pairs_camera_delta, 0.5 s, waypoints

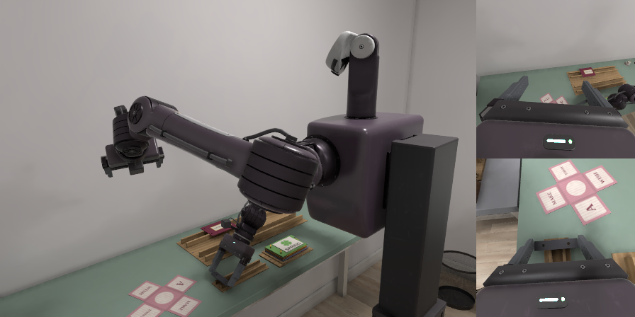R -51 367 1045, -49 85 -21, -63 -17 76, 90. L -266 23 856, -25 35 90, 93 -19 33, 110. Base. Camera 648, -3 -97 -25

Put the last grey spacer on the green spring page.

R: position x=+39 y=-44 z=+24 rotation rx=+1.5 ry=+0.1 rz=-2.2 grip=-4 | L: position x=+0 y=+0 z=+0 rotation rx=+0.0 ry=+0.0 rz=+0.0 | base forward=+0 left=+0 turn_left=+0.0
